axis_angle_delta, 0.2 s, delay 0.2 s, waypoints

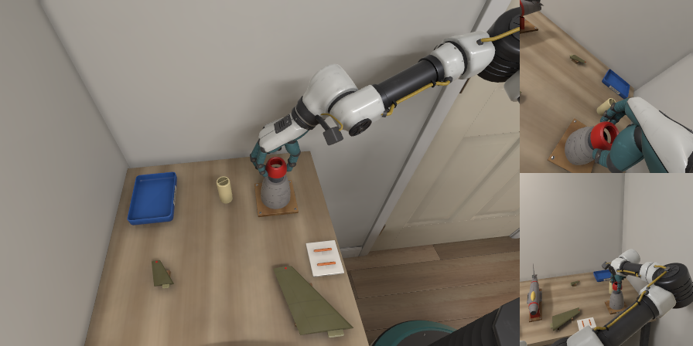R 522 -491 128, 0 0 -100, 100 -4 0, 42, tips 16 18 124, 25 74 125, 6 76 125, -10 41 57, -22 41 52. Base. Camera 607 -39 652, -7 -64 -76, -99 13 -3

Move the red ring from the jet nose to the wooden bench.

position: 0.0 0.0 1.6; rotation: 0.88 0.01 0.48 1.0; gripper: 2.8; thumb: 0.5 4.7 -2.0; index: -0.4 -2.5 -0.7; middle: -0.1 -2.4 -0.9; ring: -0.1 0.1 -0.1; little: 0.0 0.1 -0.1
base: 0.0 0.0 0.0
